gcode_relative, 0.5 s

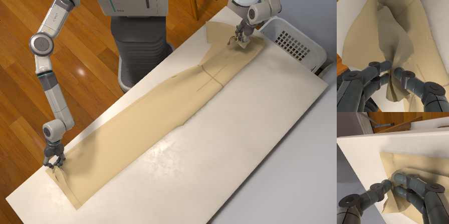R 885 -400 49, 63 -22 -74, -46 67 -59, 3, tips 0 -10 143, 12 10 145, -12 10 145. L 206 564 178, -14 -9 -99, 96 22 -16, 2, tips 0 10 145, 12 -10 146, -12 -9 146. Camera 1018 182 1351, -31 0 -95, 0 100 0

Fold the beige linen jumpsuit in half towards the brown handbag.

T1 G91 G1 X-4.4 Y-6.4 Z-8.6 A-2.3 B0.9 C0.5 S0.5
T2 G91 G1 X-43.9 Y-33.8 Z-51.2 A-2.6 B3.0 C-10.0 S0.0
T2 M100 (thumb) 0.0 5.5 3.8
T2 M100 (index) 0.0 -4.2 2.7
T2 M100 (middle) 0.0 -4.1 2.0
